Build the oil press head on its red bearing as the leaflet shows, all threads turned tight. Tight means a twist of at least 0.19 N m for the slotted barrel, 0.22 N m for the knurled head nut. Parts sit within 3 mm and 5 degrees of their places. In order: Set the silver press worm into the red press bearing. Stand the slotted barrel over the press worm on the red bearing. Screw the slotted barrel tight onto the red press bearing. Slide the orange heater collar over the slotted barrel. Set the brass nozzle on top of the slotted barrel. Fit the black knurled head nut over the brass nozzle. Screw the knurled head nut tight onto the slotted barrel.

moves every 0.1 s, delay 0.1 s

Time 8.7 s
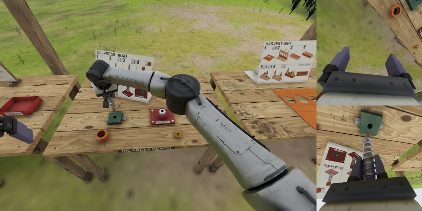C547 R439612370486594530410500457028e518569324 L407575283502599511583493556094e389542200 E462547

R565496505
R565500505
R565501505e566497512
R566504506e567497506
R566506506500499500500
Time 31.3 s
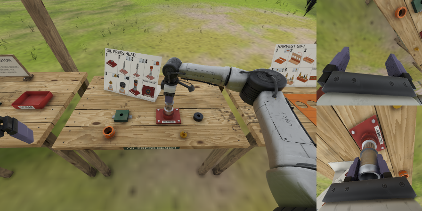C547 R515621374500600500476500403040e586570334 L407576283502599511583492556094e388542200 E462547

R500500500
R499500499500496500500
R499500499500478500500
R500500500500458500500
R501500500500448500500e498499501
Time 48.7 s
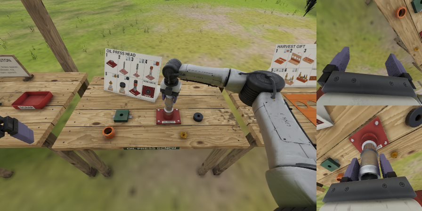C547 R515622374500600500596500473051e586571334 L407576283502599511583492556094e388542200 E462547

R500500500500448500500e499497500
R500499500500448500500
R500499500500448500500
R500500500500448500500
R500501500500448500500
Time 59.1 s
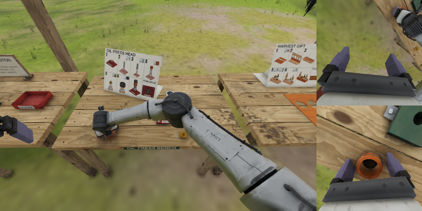C547 R430654344480593530584500555082e517587323 L407576283502599511583492556094e388542200 E462547

R499500500500500500460
R499500500500500500460
hold
R500500499500500500460
R500500499500500500460
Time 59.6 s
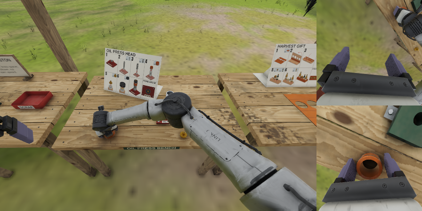C547 R430654344480593531584500555067e517587323 L407576283502599511583492556094e388542200 E462547

R500500500500500500460
R500500500500500500490
R500500500500500500490
R500500500500500500490
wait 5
R501490500
R503479501
R512466506500501500500
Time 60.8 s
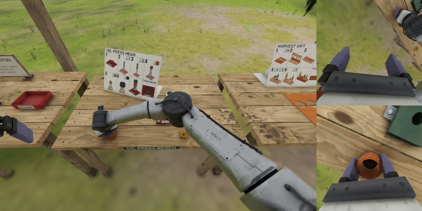C547 R430653344480593530584500555056e518586324 L407576283502599511583492556094e388542200 E462547

R523459510500502500500
R534456514500503500500
R541458516499503499500
R544458517499503499500
R543458517500503500500
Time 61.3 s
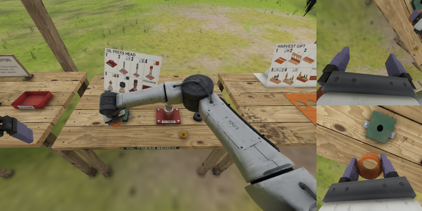C547 R446631350481593531586500551056e532574331 L407576283502599511583492556094e388542200 E462547

R544459518500503500500e545477509
R546462518500503500500e545478506
R548465518500504500500e547480503
R551469519500504499500
R553473521500504499500
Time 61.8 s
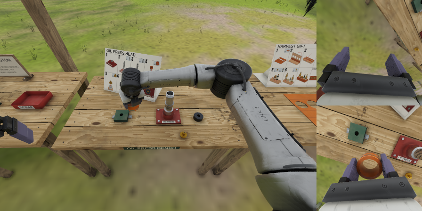C547 R470610359483593533589500546056e557562335 L407575283502599511583492556094e388542200 E462547

R555478522499504500500
R556484522499505500500
R557490521500505500500
R554496520500504499500e544501491
R549499519500504499500
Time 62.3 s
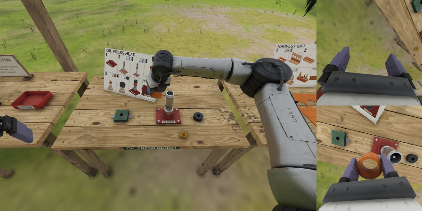C547 R500602370485593533592501539056e583560333 L407575283502599511583492556094e388542200 E462547

R537501515500504500500
R526503510
R513502505
hold
hold
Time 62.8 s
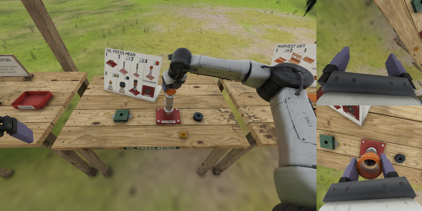C547 R515603375487593534594500535056e596563330 L407576283502599511583492556094e388542200 E462547

hold
R500505500
R500511500
R500517500
R499521500
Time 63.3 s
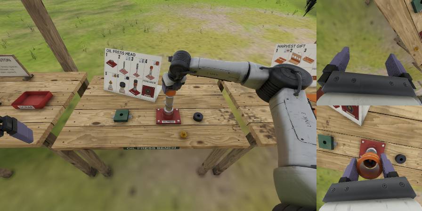C547 R514606376487593534594500535056e596563330 L407576283502599511583492556094e388542200 E462547

R500526500
R500529500
R500525500
R500518500
R500512500
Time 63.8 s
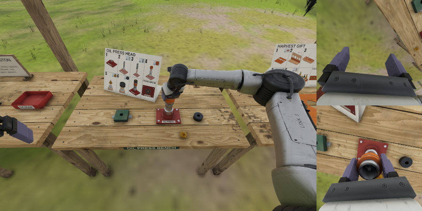C547 R514619376487593534594500535056e596568330 L407576283502599511583492556094e388542200 E462547

R500509500
R500505500
hold
hold
R500501500500500500520
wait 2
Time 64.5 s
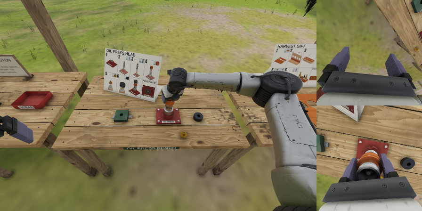C547 R514622375487593534594500535056e596570330 L407576283502599511583492556094e388542200 E462547

hold
hold
hold
hold
hold
hold
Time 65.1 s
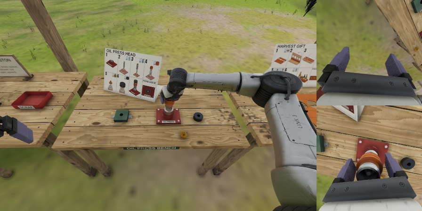C547 R514623375487593534594500535076e596570330 L407576283502599511583492556094e388542200 E462547

hold
R500489500500500500505e499494500
R500477500500501500516e500488499
R501461498
R504453492499503500514
R514463474498509500500
R523486456496515499500
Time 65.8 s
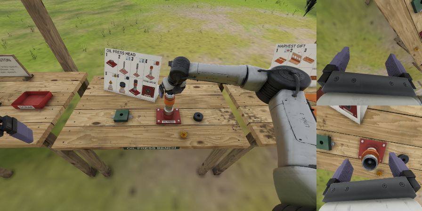C547 R515608374488593534594501533094e597564329 L407575283502599511583492556094e388542200 E462547

R527513449496517499500
R525532452497515499500e523510490
R522545457498513499500e521512491
R519550461498511500500
R517550465498509500500
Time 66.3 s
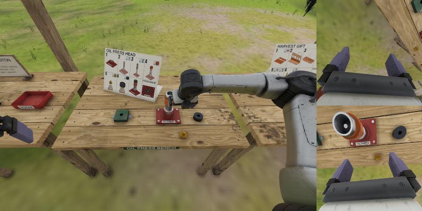C547 R527615351497595532600501507094e609567324 L407576283502599511583492556094e388542200 E462547

R515547470498507499500
R511537478499506499500
R508525485499504500500
R504512492
hold
